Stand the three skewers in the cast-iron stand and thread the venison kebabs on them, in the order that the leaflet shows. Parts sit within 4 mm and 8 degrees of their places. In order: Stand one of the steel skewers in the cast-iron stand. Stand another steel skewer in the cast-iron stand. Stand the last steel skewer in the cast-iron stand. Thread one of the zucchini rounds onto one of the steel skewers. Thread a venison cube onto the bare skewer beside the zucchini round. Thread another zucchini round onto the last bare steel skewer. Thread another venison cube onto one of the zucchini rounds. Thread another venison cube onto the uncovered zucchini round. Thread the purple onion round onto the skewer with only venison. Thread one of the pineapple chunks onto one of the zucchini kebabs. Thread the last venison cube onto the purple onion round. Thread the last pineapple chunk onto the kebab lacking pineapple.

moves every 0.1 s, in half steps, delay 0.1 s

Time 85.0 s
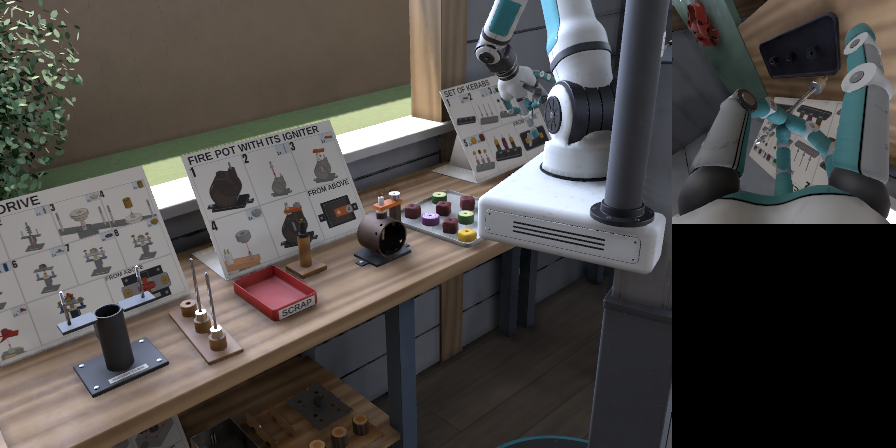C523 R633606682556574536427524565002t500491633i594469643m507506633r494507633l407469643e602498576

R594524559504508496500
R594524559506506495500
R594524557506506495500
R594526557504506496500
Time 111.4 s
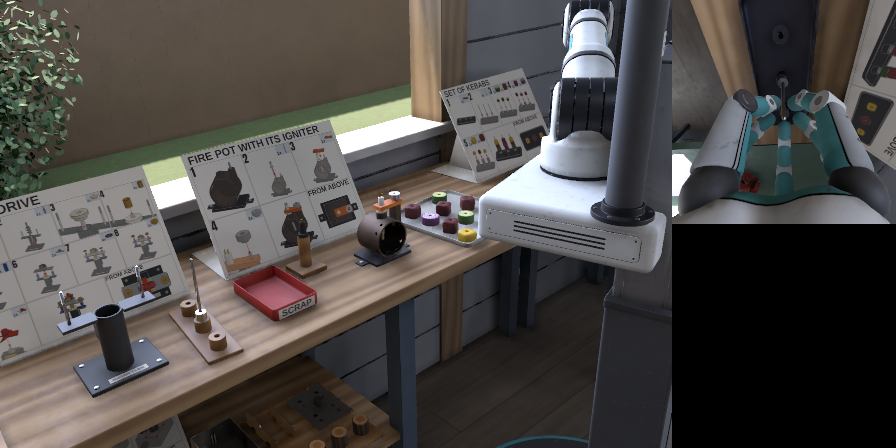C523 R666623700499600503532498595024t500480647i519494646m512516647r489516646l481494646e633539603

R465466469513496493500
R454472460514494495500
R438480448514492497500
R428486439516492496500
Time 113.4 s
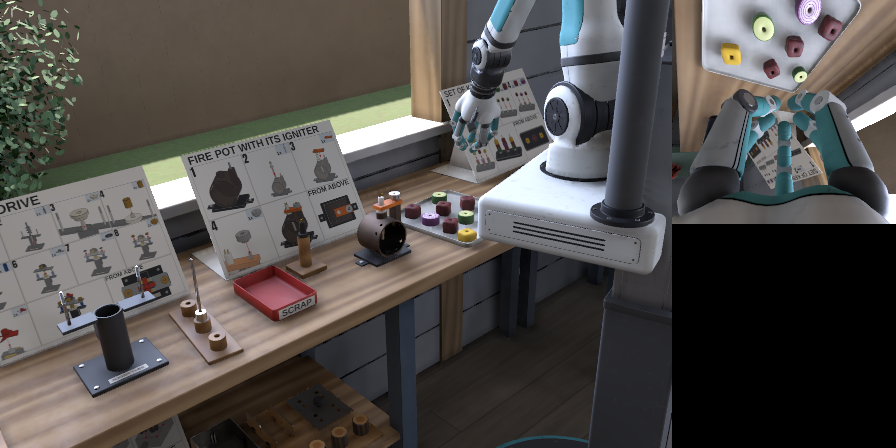C523 R574612628489592537472461588024t500480647i519494646m512516647r489516646l481494646e602482537

R402498425492466499500
R402498425494466501500
R402498425496464500500
R402500423498464500500
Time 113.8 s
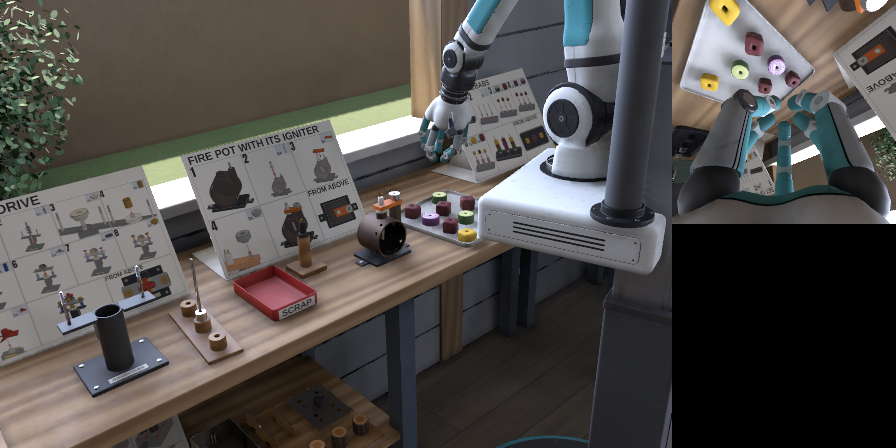C523 R552612611483594529450466580024t500480647i519494646m512516647r489516646l481494646e602482532

R402500423498464502500
R402500425498464504500
R402500425501466506500
R402500425503466508500
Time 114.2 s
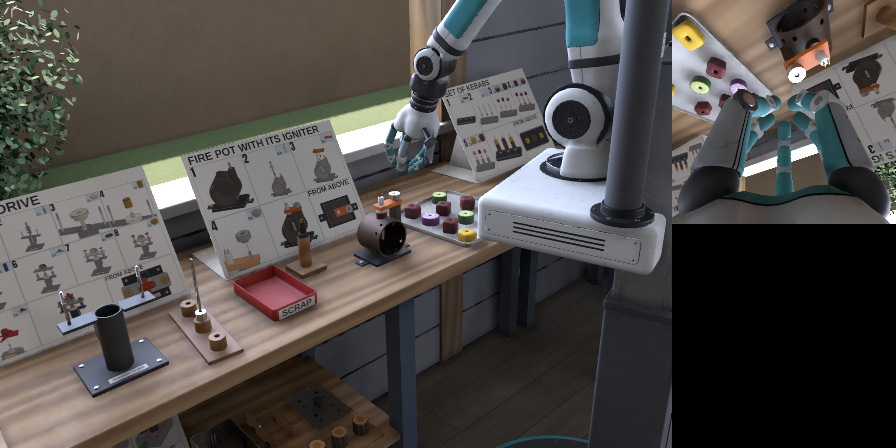C523 R530612594475594524431466564024t500480647i519494646m512516647r489516646l481494646e599482531

R402498425505466510500
R402500423503468510500
R402500423503470510500
R400500426503472508500
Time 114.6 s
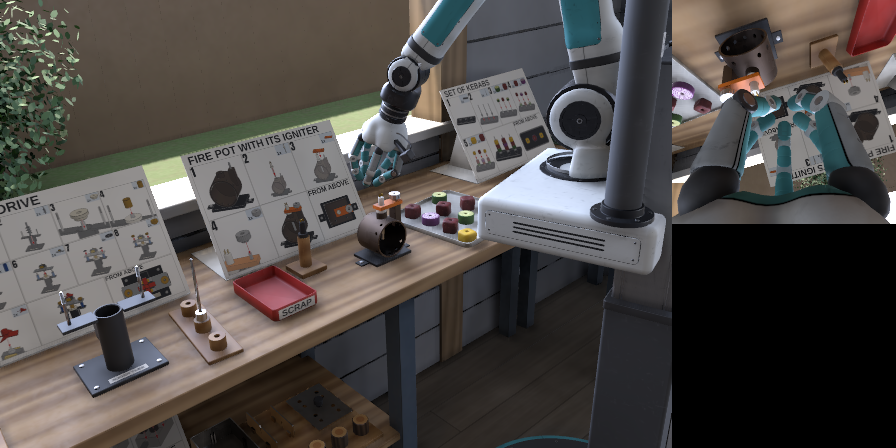C523 R508613577465591520420460544024t500480647i519494646m512516647r489516646l481494646e593483531

R402500423501474506500
R400500424498474504500
R400500424498476498500
R400500426497478490500
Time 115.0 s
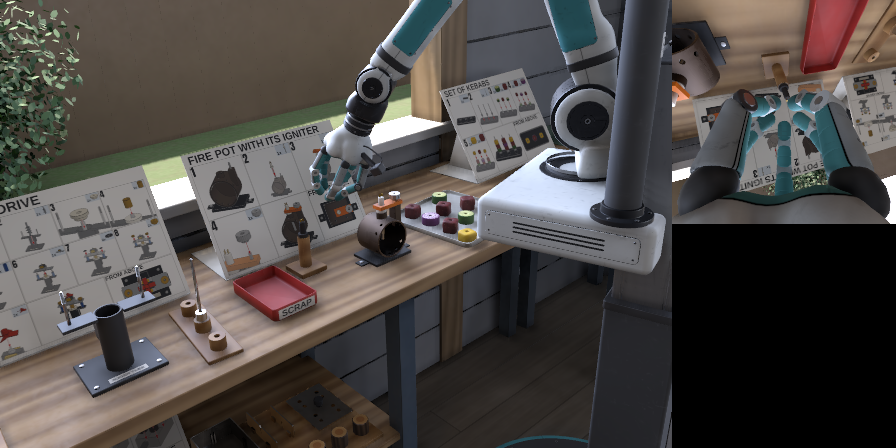C523 R486613561458590514414456526024t500480647i519494646m512516647r489516646l481494646e582485532

R400500426494478484500
R400500426494480481500
R402502425496482478500
R402502425498482478500
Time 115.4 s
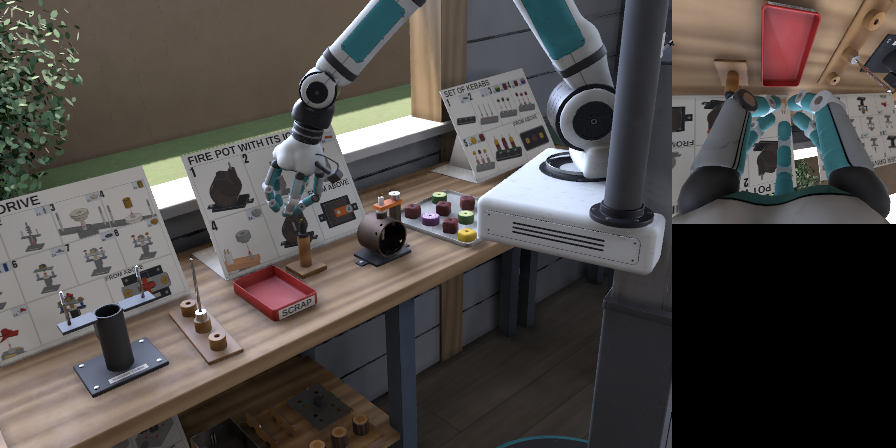C523 R464614544467594505407467513024t500480647i519494646m512516647r489516646l481494646e565492530

R406502427498484478500
R411502431498486480500
R422504440498488482500
R432506449498492484500
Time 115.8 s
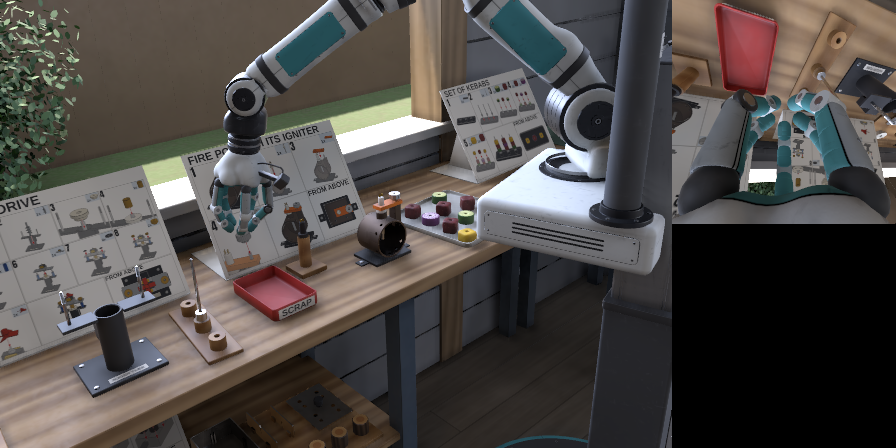C523 R443615527484599501401484501024t500480647i519494646m512516647r489516646l481494646e544506525

R437504452499492486500
R443504455501492488500
R452504461501494490500
R463504472499496492500
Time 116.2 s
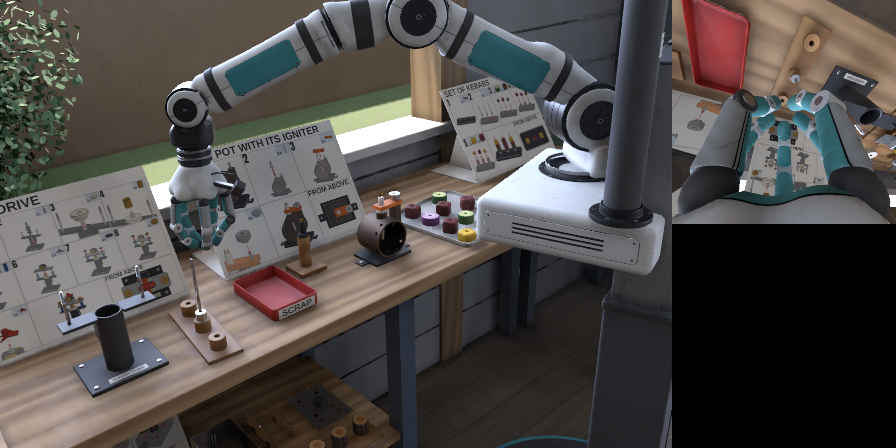C523 R429616516497600500400497495024t500480647i519494646m512516647r489516646l481494646e529526521

R482500486
hold
hold
hold
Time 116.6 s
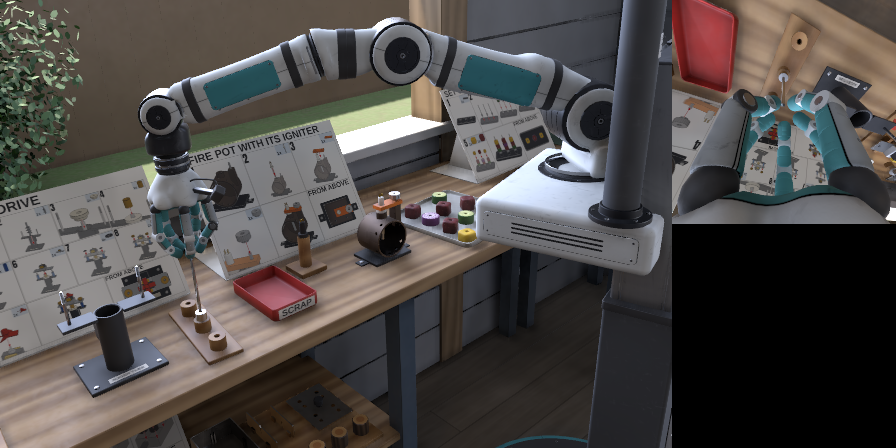C523 R423617512500600500400500493024t500480647i519494646m512516647r489516646l481494646e524537519

hold
hold
R504498502
R506498503
hold
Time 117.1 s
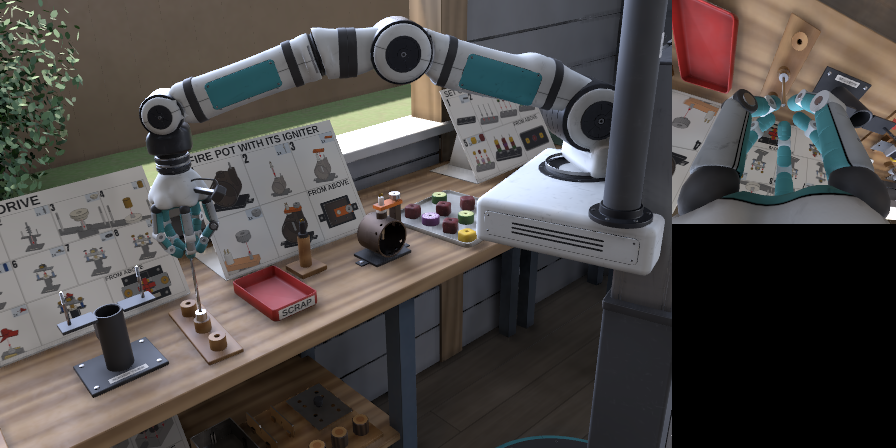C523 R424617512500600500400500493024t500480647i519494646m512516647r489516646l481494646e524536519

hold
hold
R502520500
R502544498t500502500i499500500m499498500r500499500l501500500
R504558498t500504500i496501500m497496500r502496500l504501500
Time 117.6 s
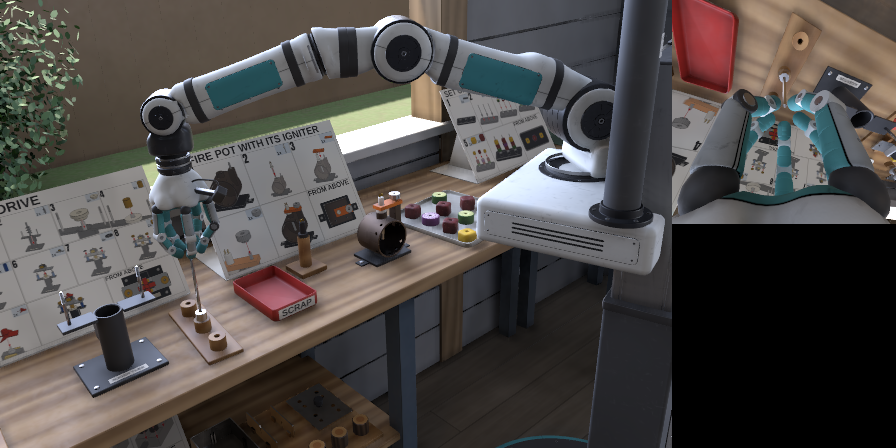C523 R424619513500600500400500493024t500480647i519494646m512516647r489516646l481494646e524537519

R504558500
R504550502t500503499i496501499m497496498r502497499l503501499
R504538502t500509496i489503494m493490493r507491494l511503494
R504524502t500501500i499500500m499499500r501499500l501500500
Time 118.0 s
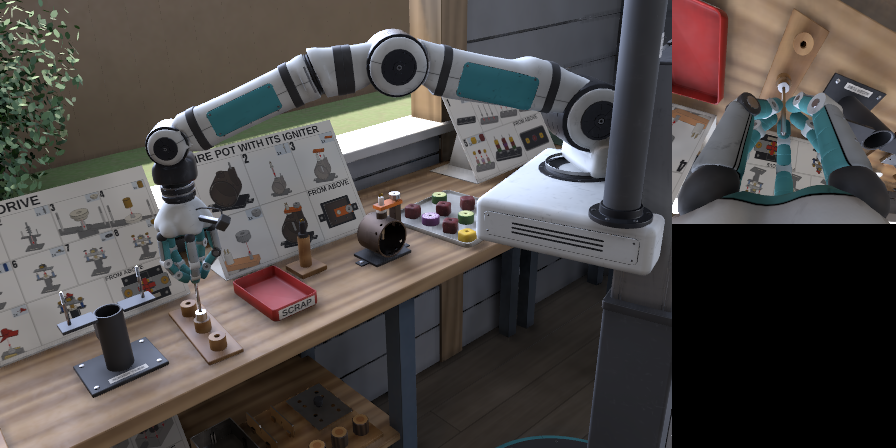C523 R424632512500600500400500493016t500484647i516495646m509513647r490513646l484495646e522542519

R504512500t500503499i495501498m497496498r503496498l505501498
R504502500t500496502i503499503m503504503r498503503l497499503
hold
hold
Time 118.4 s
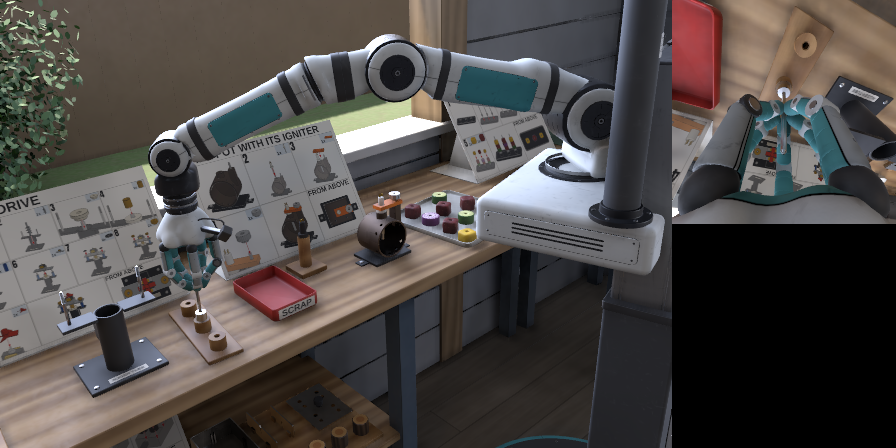C523 R424636512500600500400500493009t500487646i512496645m507509645r492510645l488496645e522544519

Rt500501500i499501500m500499500r501499500l500500501
Rt500505500i495502500m497496500r503496500l504501500
R502498502l505502500
Rt500504498i494502497m497496497r504495497l506502497
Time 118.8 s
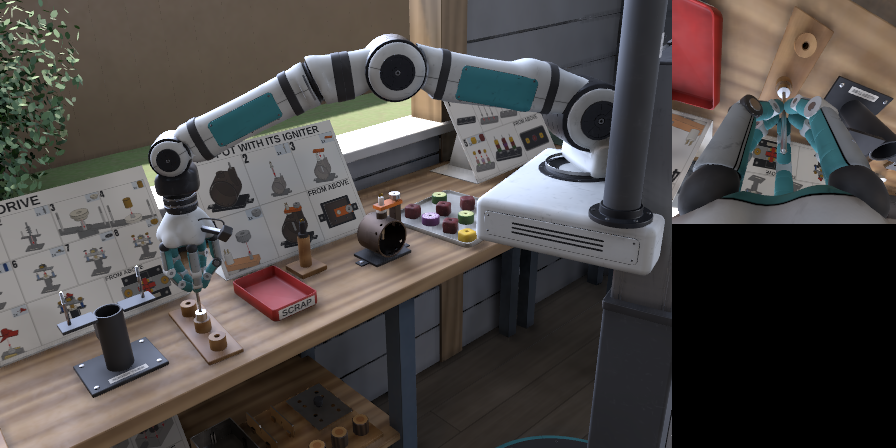C523 R424636512500600500400500493009t500487647i512496647m508510647r492510647l487496647e522544519

R504498500t500511493i484505490m490487490r510487490l516505490
Rt500502499i497501498m498498498r502498498l503501498
Rt500504499i494502497m497495498r504495497l506502497
Rt500509495i486505492m492489493r508489492l513505492
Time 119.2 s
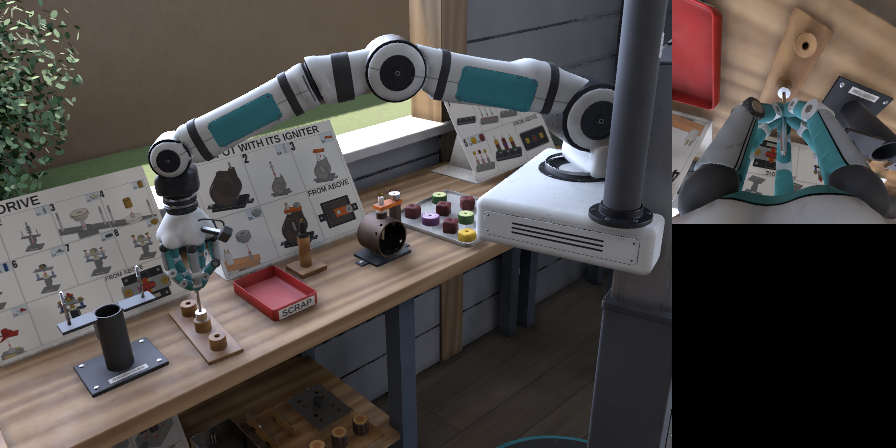C523 R424636512500600500400500493003t500490646i509497646m505507645r495508645l491497646e522544519

Rt500514491i480507486m488484487r512483486l520507486
Rt500512493i483506488m490486489r510485489l517506489
Rt500510494i485505490m491488490r509487490l515505490
Rt500508495i487505491m492489492r508488492l513504492
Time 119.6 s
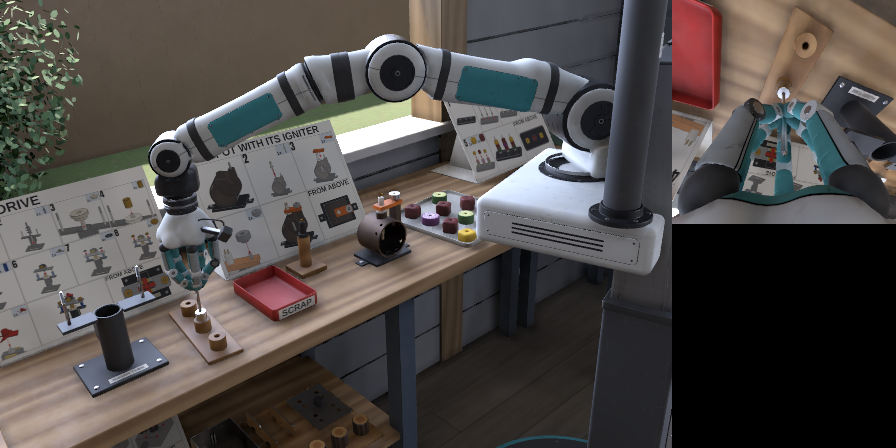C523 R424636512500600500400500493000t500492645i507497645m505506645r495507645l492497645e522544519

Rt500508495i488504492m493490492r507489492l512504492
Rt500507496i489504493m493491493r507490493l511504493
Rm494492494r506491493
Rt500506496i490503494r506491494l510503494
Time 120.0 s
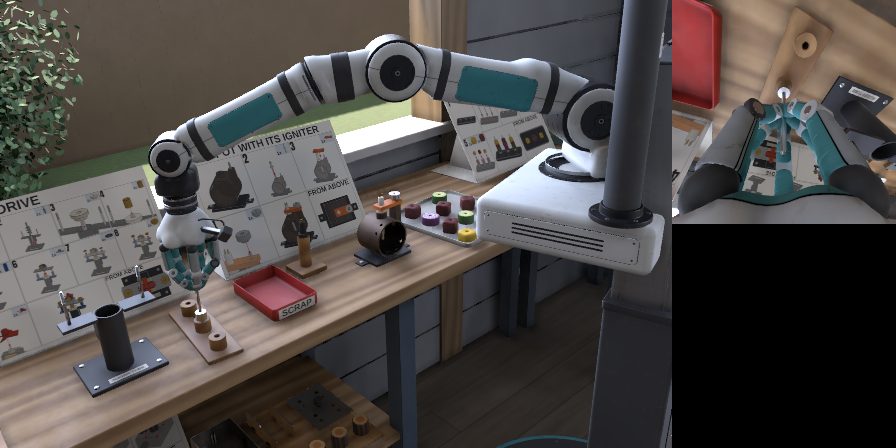C523 R424636512500600500400500493001t500491645i508497646m505507645r495507646l492497646e522544519

Rt500506497m494493495l509503495
Ri491503495r505492495
Rt500506497
Rt500505497i492503495m495494496r505493495l509503495
Ri493503495m496495496r504494495l507503495
Rt500504498i494502496m496496497r504494496l506502496
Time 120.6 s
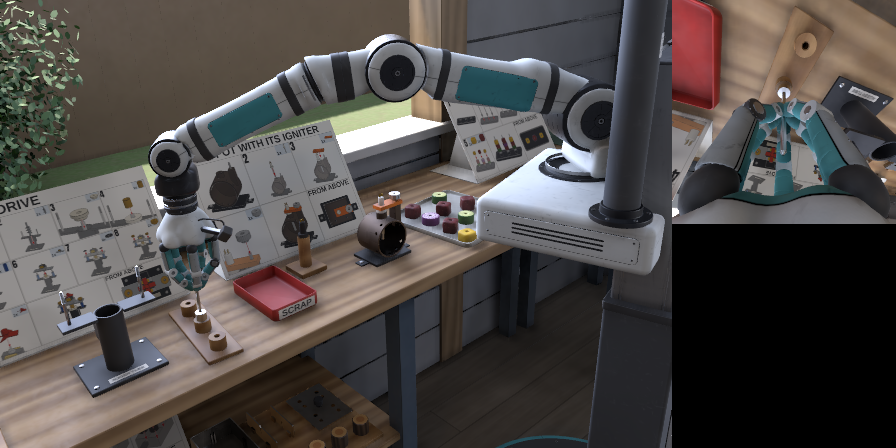C523 R424636512500600500400500493001t500491646i508497646m505507646r495507646l491497646e522544519

Rr503495497
Rr504494496
Rt500504497i493502496m496495496l507502496
R506478501i494502496
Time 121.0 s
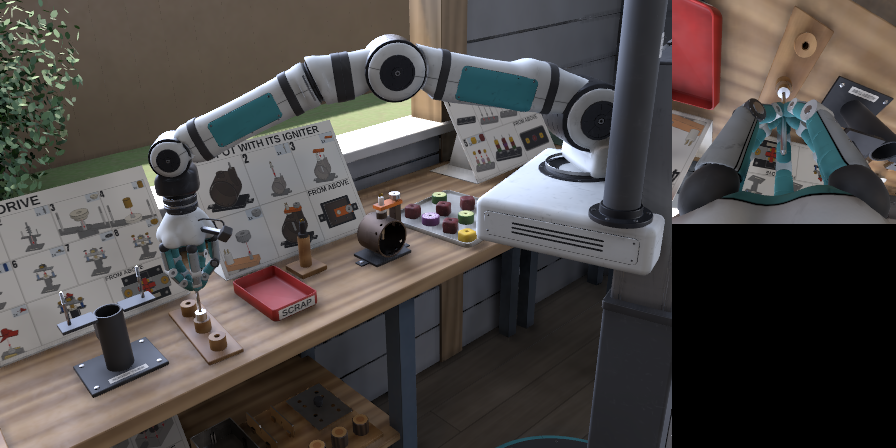C523 R424636512500600500400500493002t500491646i508497646m505507646r494507646l491497646e522544519

R506448501m497495497
R513416507t500505497i492503495m495494496r505493495l508503495
R524392518500502500500t500507496i489503494m494492494r506490494l511504494
R541384530500506500500t500508496i488504493m493491493r507490493l512504493
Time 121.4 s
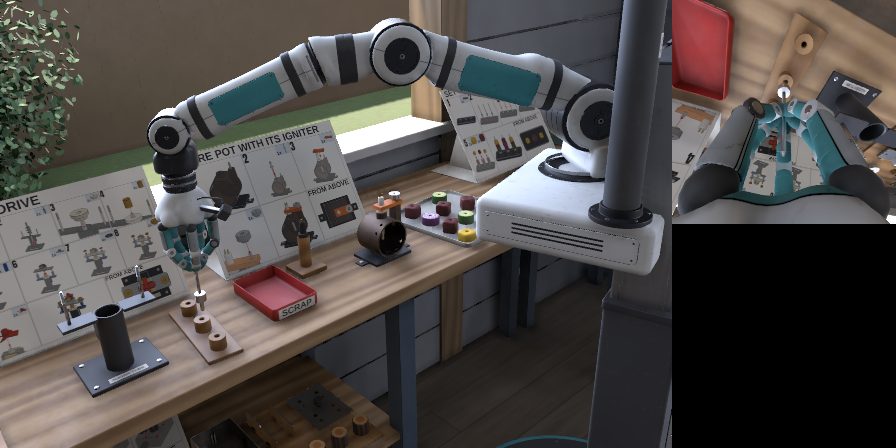C523 R425623513500600500400500493002t500491645i508497646m505507645r495507646l491497646e524537519

R559394542500508500500
R574412557500508500500
R585430566500510498500t500507496i490503494m494493494r506491494l510504494
R594446571500514498500t500506496i491503494m495494495r505492494l509503494
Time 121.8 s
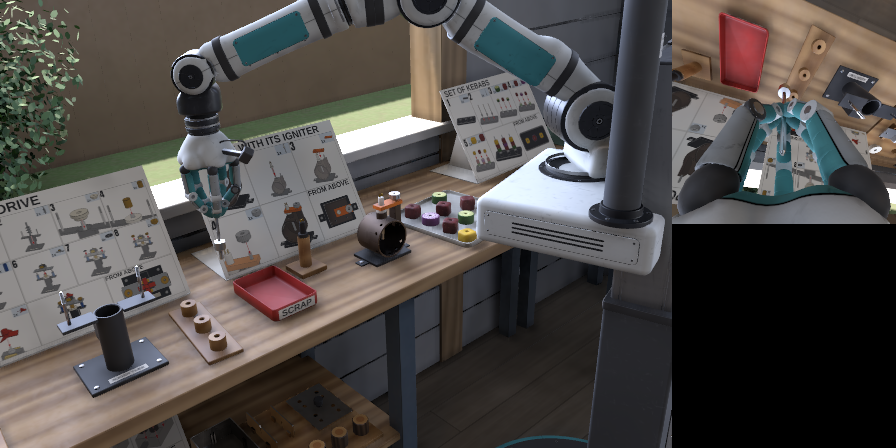C523 R439602524499600500400499499001t500491646i508497646m505507645r495507646l492497646e536515524

R598460575502516498500t500505497i492502495m495494496r504493495l508503495
R602468578502516498500m495495496
R602474578500516498500m495494496
R602482578500518498500
